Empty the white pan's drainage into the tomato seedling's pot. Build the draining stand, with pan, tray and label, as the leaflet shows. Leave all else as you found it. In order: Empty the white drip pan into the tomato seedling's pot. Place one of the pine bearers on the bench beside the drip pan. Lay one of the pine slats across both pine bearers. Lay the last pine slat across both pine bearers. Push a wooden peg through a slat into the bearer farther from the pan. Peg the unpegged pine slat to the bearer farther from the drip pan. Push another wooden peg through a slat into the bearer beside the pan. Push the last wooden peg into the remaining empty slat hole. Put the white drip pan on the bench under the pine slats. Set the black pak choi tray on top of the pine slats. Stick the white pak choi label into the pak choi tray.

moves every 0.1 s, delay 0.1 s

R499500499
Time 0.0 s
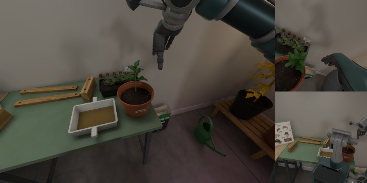C542 R517545344500600500498500600096t515488623i521606624m504606625r487607622l472604602e589528293 E499542

E510499
E536498
E570497
E598495
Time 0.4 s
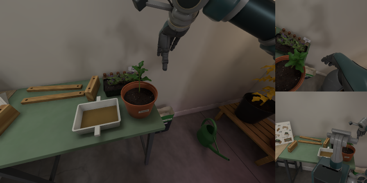C542 R525545343500600500505500600096t515488623i521606624m504606625r487607622l472604602e593528287 E503541

E608495
E596495
E565497
hold
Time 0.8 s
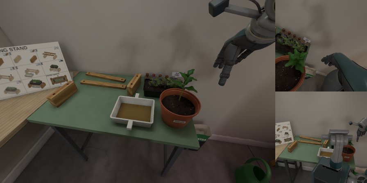C540 R568545322500600500545500589096t515488623i521606624m504606625r487607622l472604602e609529243 E527540

hold
hold
hold
hold
hold
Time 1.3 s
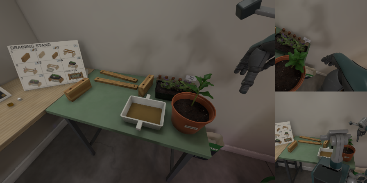C540 R575545317500600500552500586096t515488623i521606624m504606625r487607622l472604602e609529235 E531540

hold
B496505499
B490513497
B481525494
B473535492
B467543490
